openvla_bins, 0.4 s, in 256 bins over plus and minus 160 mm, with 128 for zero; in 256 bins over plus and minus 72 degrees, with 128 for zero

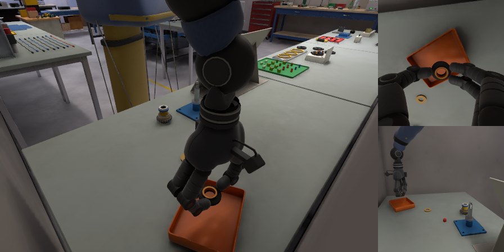R 43 138 417, -1 83 56, -82 31 -49, 35, tips 0 -30 159, 15 27 160, -15 28 160. Base. Camera 425, 0 -83 -55

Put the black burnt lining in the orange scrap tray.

129 132 131 128 128 128 33 128 128 128 128 128 128 128 128 128 128 128 128
